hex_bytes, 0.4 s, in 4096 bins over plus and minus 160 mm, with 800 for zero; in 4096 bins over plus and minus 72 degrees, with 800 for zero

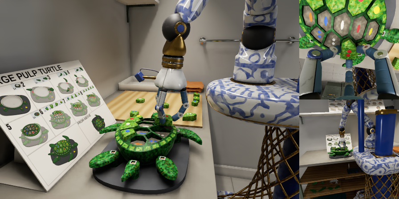R 50 228 570, -8 100 1, 52 3 85, 35, tips 0 -28 146, 23 13 146, -19 11 146. Base. Camera 1149, 0 29 96, 100 1 0

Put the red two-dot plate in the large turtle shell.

8117ED83D8027FD805DC8800800800800800800800800800800800800
